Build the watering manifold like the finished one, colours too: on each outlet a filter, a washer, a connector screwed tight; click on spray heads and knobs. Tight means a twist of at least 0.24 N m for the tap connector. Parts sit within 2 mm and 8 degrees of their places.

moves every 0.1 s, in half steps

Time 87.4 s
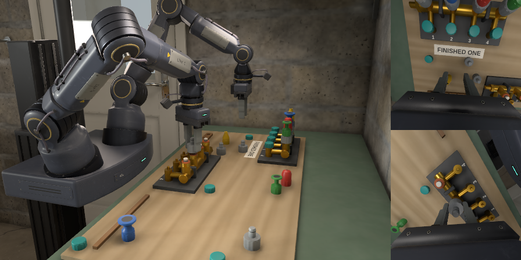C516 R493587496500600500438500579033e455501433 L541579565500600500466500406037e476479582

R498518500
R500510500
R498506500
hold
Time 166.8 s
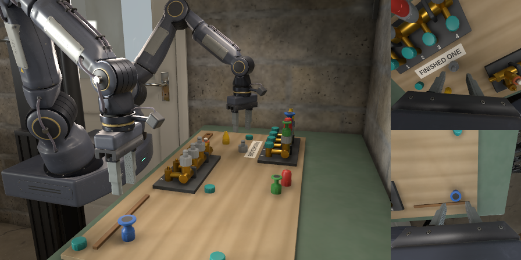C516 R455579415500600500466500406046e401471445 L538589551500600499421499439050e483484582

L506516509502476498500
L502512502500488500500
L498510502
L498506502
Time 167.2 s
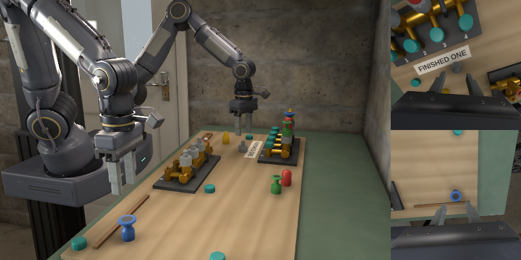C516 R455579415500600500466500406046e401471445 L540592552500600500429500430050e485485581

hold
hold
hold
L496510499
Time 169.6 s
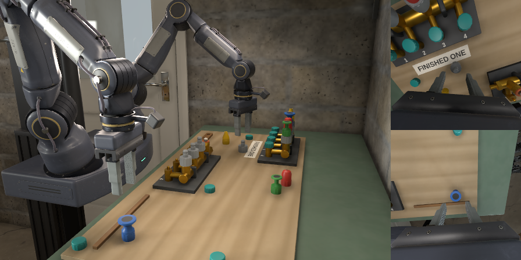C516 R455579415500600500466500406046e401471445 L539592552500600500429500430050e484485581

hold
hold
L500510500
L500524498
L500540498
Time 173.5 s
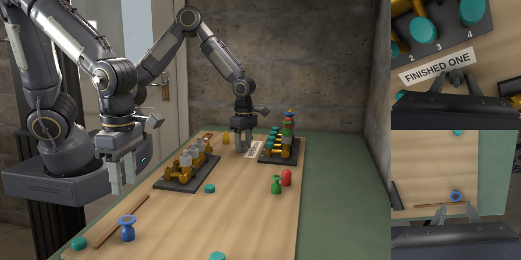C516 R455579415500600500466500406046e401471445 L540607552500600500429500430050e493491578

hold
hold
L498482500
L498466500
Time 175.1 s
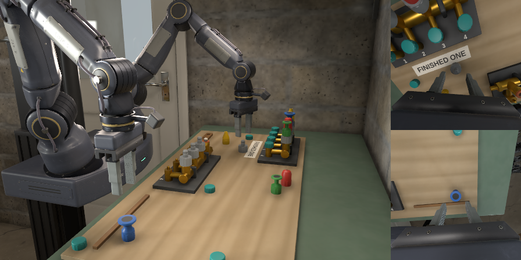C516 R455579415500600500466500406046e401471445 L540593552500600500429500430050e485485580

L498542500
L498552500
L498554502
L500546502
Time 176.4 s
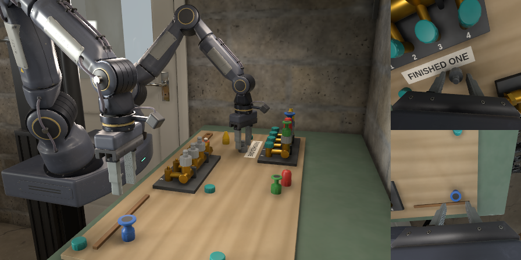C516 R455579415500600500466500406046e401471445 L540603552500600499429500430050e491490578

L498444500
L498450502
L498460502
L498474502
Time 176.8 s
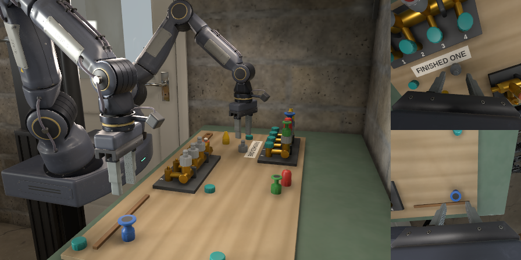C516 R455579415500600500466500406046e401471445 L540593552501600499429500430050e486485580

L500484500
L500490500
L498494500
hold
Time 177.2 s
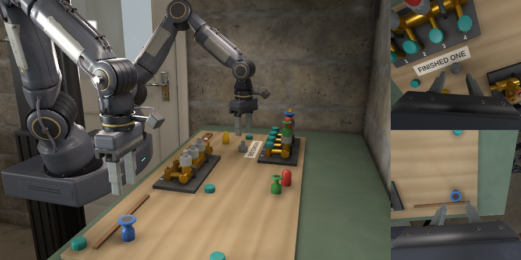C516 R455579415500600500466500406046e401471445 L540592552500600499429500430050e485485580

hold
hold
L498512502
L498526502
L498540502
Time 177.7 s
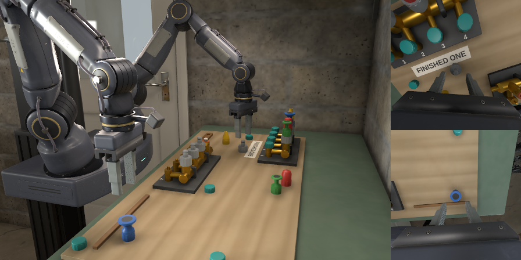C516 R455579415500600500466500406046e401471445 L540595552500600500428500430050e486486580

L498550502
L498554502
L498546502
L498530502
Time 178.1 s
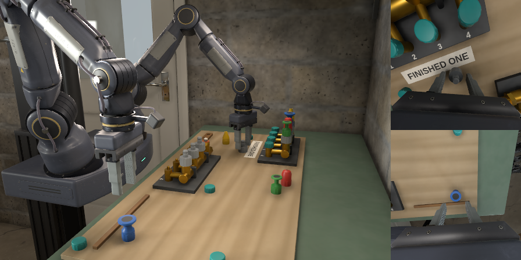C516 R455579415500600500466500406046e401471445 L539606552500600500429500430050e492490578

L498514500
L498504500
hold
hold
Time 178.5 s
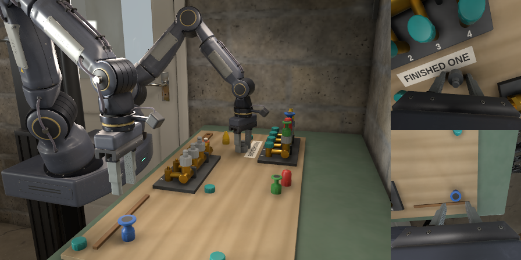C516 R455579415500600500466500406046e401471445 L539608552500600500429500430050e493491577

L498482500
L498466500
L498452500
L500446502
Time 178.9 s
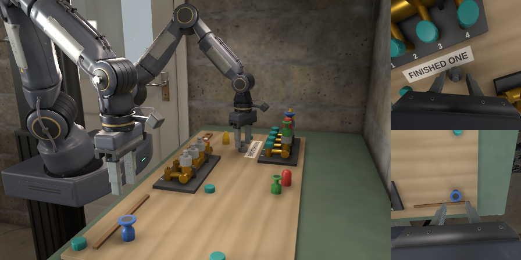C516 R455579415500600500466500406046e401471445 L539602552500600499429500430050e489488578

L500450502
L498462502
L498474500
L500482500
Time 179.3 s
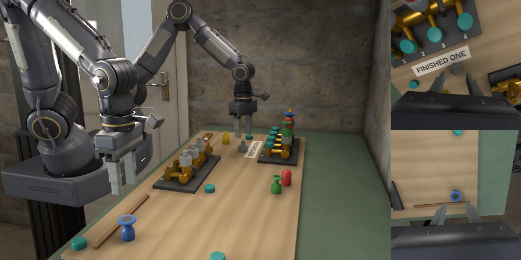C516 R455579415500600500466500406046e401471445 L539593552500600499429500430050e485485580

L500490500
L498494500
hold
hold
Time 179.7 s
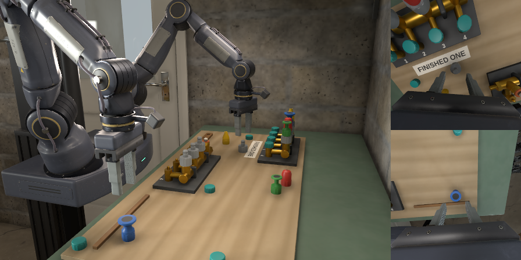C516 R455579415500600500466500406046e401471445 L539592552500600499429500430050e484484580

L498500502
hold
L498502502
L498510502
L498524502502500500500
L500540502
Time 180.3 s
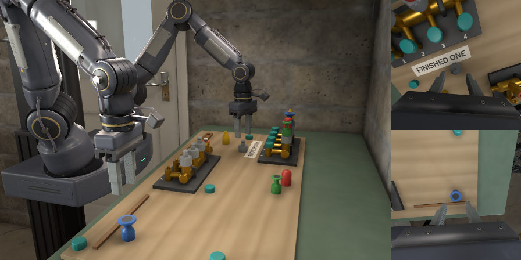C516 R455579415500600500466500406046e401471445 L539594552500600500429500430050e486485579

L500552500500500500500e531526497
L498554502
L498546502
L498528500
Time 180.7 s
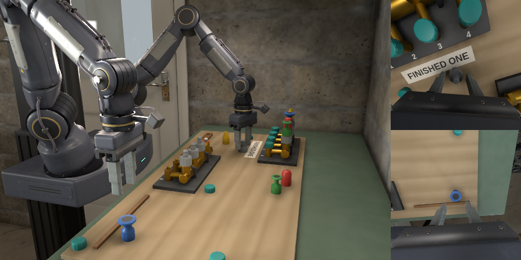C516 R455579415500600500466500406046e401471445 L539606552500600500429500430050e492491578

L498514502
hold
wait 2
L498498500500500500460
L498498500500500500460
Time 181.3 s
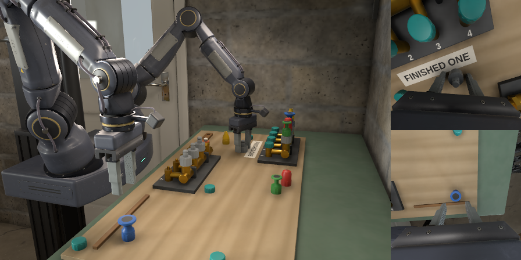C516 R455579415500600500466500406046e401471445 L539608552500600500429500430050e493491578

L500498500500500500460
hold
L498500502500500500460
hold
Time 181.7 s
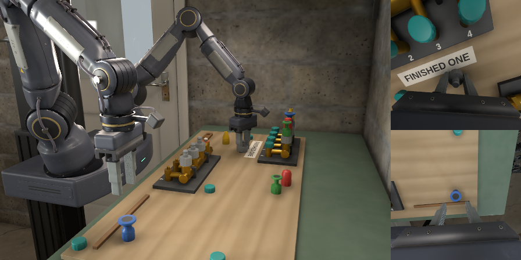C516 R455579415500600500466500406046e401471445 L539608552500600500428500430033e493491578

L496494499500494500500
L494482497500484500500
L485470491500460500500
L473462483500428500500
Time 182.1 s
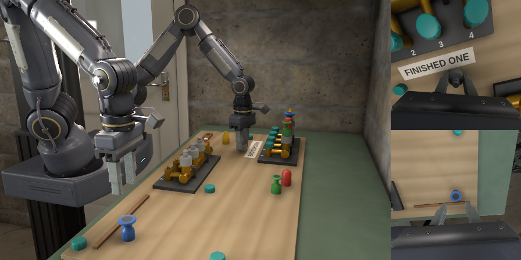C516 R455579415500600500466500406046e401471445 L538604551500600500440500420033e491489577

L465458478500406500500
L462460475500398500500
L458462472500392500500
L458466472500392500500
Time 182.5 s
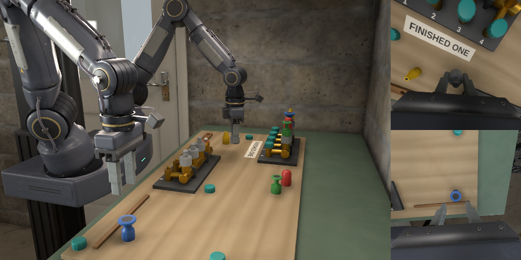C516 R455579415500600500466500406046e401471445 L530596545500600500511500401033e481481571

L458468472500392500500
L456468472500392500500
L456468472500390500500
L456470472500390500500
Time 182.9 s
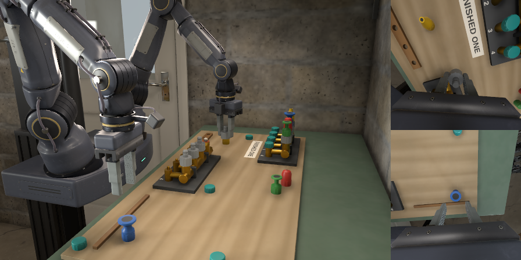C516 R455579415500600500466500406046e401471445 L521589539500600500580500440033e471475565

L456472472500392500500
L456472472500390500500
L458476474500394500500
L460480475500400500500
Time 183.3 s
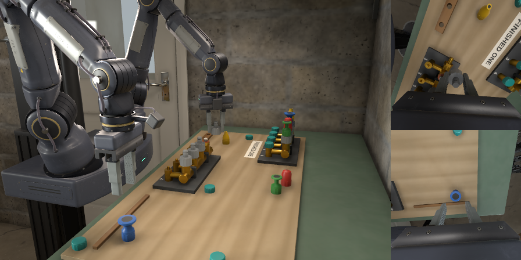C516 R455579415500600500466500406046e401471445 L512583533500600500598500517033e462472561

L463484477500412500500
L469488480500426500500
L474494485500440500500
L481502491500456500500e479498470
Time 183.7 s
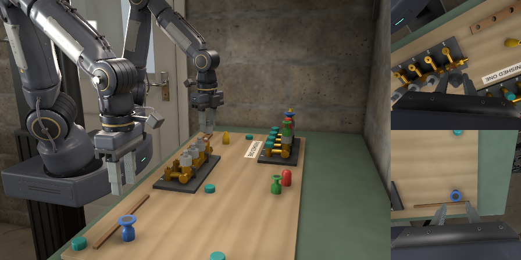C516 R455579415500600500466500406046e401471445 L505581528500600500574500568033e455470558

L489508494500472500500e484500465
L494512497e493502470
L498512502e498504479
L500508502498500500500e499502486
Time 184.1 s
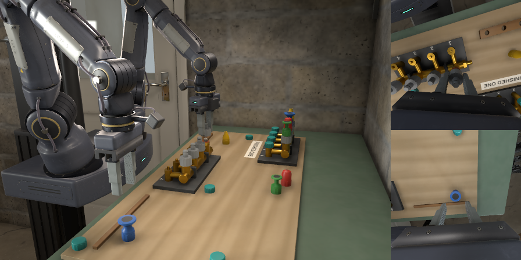C516 R455579415500600500466500406046e401471445 L504583527500600501565500576033e453470551

L500502502e498500489
Le499500494
hold
hold
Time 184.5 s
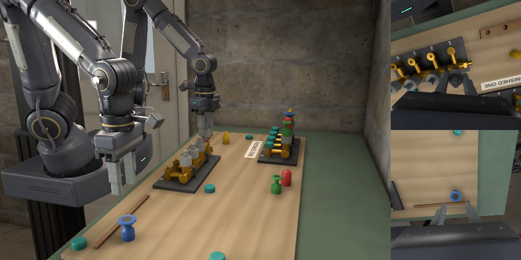C516 R455579415500600500466500406046e402471445 L504584527500600500564500577033e452470550

L500508502
L497518504
L497524504e507508473
L498524502e506510469
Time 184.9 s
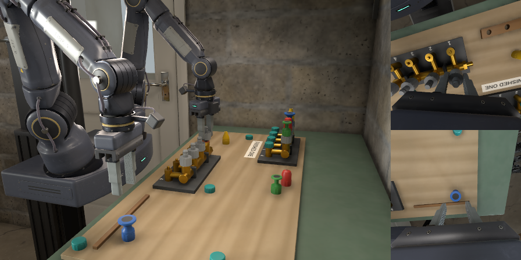C516 R455579415500600500466500406046e402471445 L504587528500600500564500577033e454471547

L498518502e505508474
L500510502e501506482
Le502504490
hold
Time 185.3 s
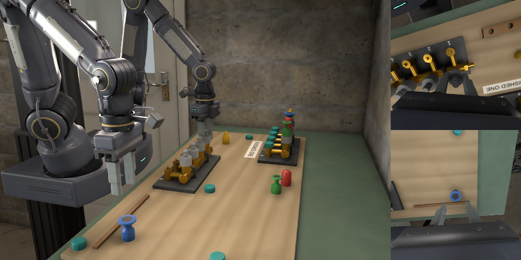C516 R455579415500600500466500406046e401471445 L504589527500600500564500576033e454472543

hold
L500504502500534500500
L500506502500572500500
L499506504500598500500
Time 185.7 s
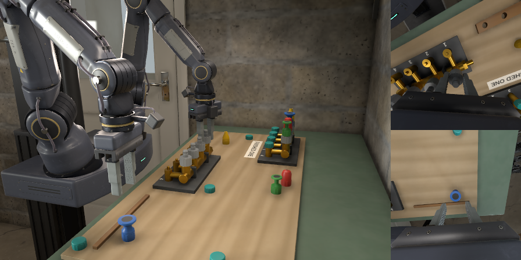C516 R455579415500600500466500406046e402471445 L504589527500600500582500558033e455472546

L499506504500612500500
L500506502500618500500
L500504502500618500500
L500504502500620500500
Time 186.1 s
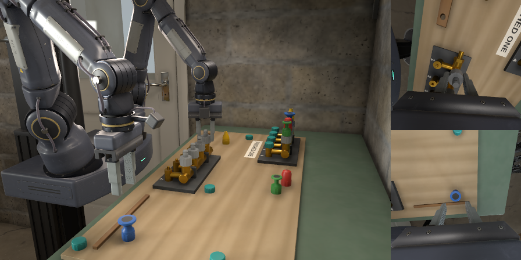C516 R455579415500600500466500406046e402471445 L504589527500600500597500477033e460472555

L500504502500620500500
L500504502500620500500
L500504502500620500500
L500504502500622500500
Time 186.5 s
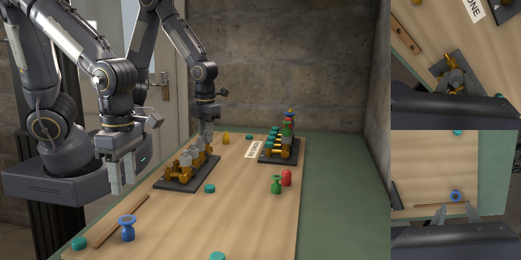C516 R455579415500600500466500406046e402471445 L504589527500600500543500410033e465473562

L500504502500622500500
L500504500500622500500
L500504500500618500500
L500504500500620500500
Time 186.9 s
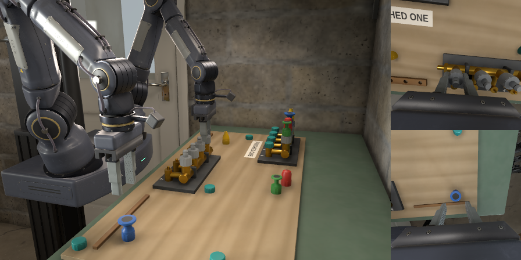C516 R455579415500600500466500406046e402471445 L504590527500600500457500410033e468474567

L500504500500622500500
L500504500500620500500
L500504500500622500500
L500504500500622500500
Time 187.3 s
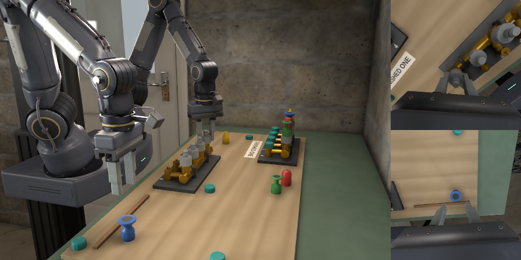C516 R455579415500600500466500406046e402471445 L504590527500600500403500477033e471475572

L498504500500622500500
L498504500500620500500
L498504502500622500500
L498504502500620500500
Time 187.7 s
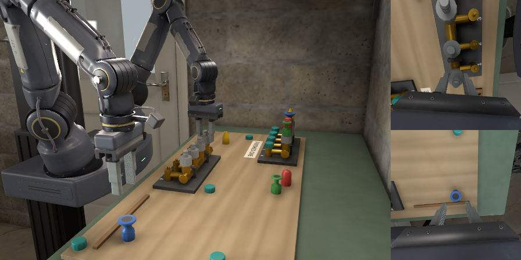C516 R455579415500600500466500406046e402471445 L504590527500600500421500562033e474477576

L498504502500620500500
L498504502500622500500
L498504502500620500500
L498504502500620500500
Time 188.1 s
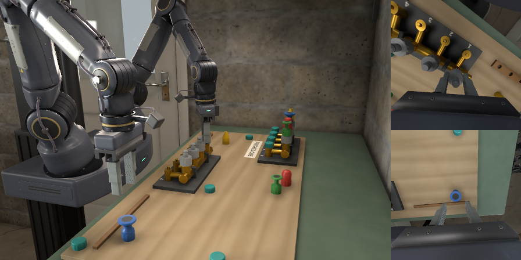C516 R455579415500600500466500406046e401471445 L504590527500600500499500600033e477480580

L498504502500618500500
L498504502500606500500
L498502502500586500500
L498502502500552500500
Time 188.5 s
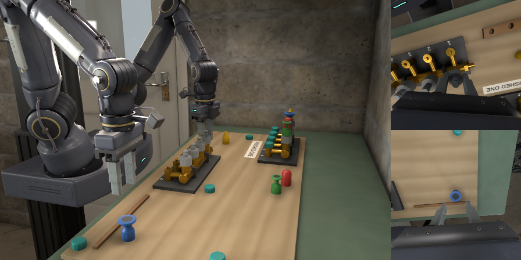C516 R455579415500600500466500406046e401471445 L504590527500600500569500572033e479482584

hold
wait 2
L498502502500500500512
hold
hold
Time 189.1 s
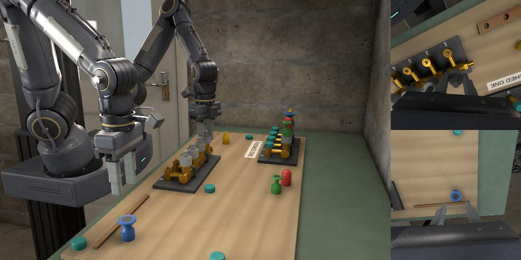C516 R455579415500600500466500406046e401471445 L504590527500600500575500567033e480482584

hold
hold
L500500502
L500498502500482500500
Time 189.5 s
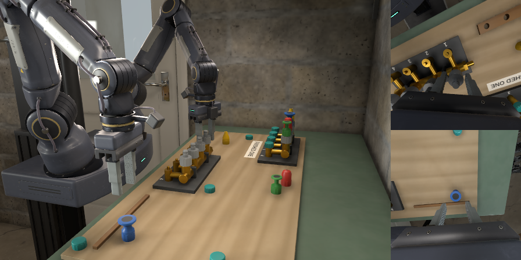C516 R455579415500600500466500406046e401471445 L504590528500600500573500568045e480482584

L500498502500448500500
L500496500500418498500
L500496500500394498500
L498498500500384500500
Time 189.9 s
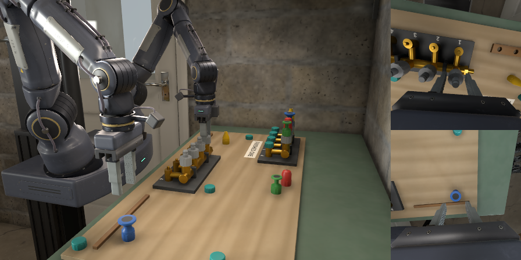C516 R455579415500600500466500406046e401471445 L504590528500600500517500599045e478480581

L498498500500382500500
L500498502500382500500
L500498502500382500500
L498498502500380500500
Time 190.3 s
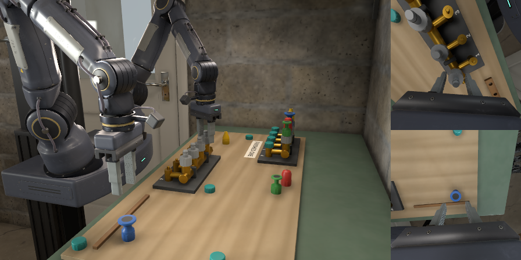C516 R455579415500600500466500406046e401471445 L504590528500600500434500575045e475478578

L498498500500382500500
L498500502500380500500
L500500502500382500500
L498498502500382500500
